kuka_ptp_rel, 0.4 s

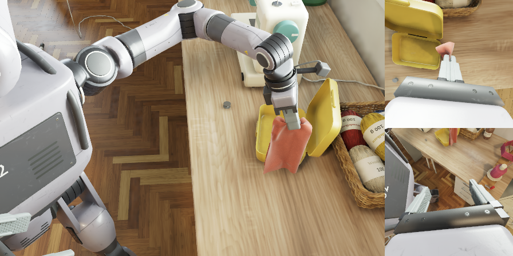R joints 71 33 -30 122 -76 89 -8, 335 -62 359, 4 78 -63, 99 4 10, 94. L joints 48 90 -37 104 -102 86 44, 411 540 201, 30 19 -93, 51 -86 -1, 3. Torso joints 337. Camera 686 -136 877, -47 53 -71, 75 66 0

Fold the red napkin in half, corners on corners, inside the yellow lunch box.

L: PTP_REL {A1 -4.82, A2 9.61, A3 -7.69, A4 -1.26, A5 5.57, A6 -14.84, A7 -4.97}
L: GRIP(5.1)
